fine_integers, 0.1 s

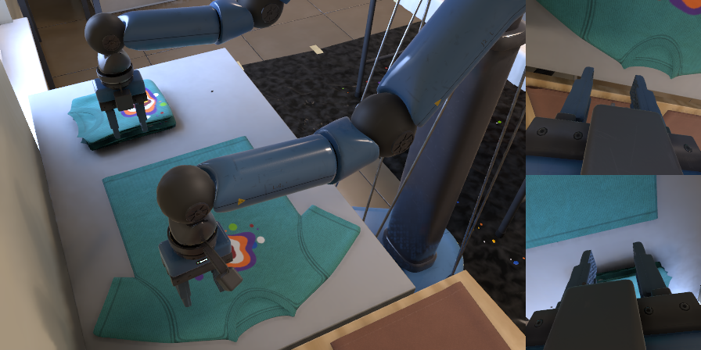R 629 -197 139, -1 0 -100, 100 -5 -1, 48. L 627 248 138, -1 0 -100, -100 -5 1, 48. Base. Camera 725 684 832, -30 -64 -71, -90 43 0
62881,-19692,13920,-22709,-21627,37,4810,62671,24814,13789,22687,-21663,-49,4815,0,0,0

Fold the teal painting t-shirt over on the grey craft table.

63091,-20220,13778,-22313,-22164,-15,4810,63109,24510,13847,22256,-22118,-27,4815,-3,-3,0
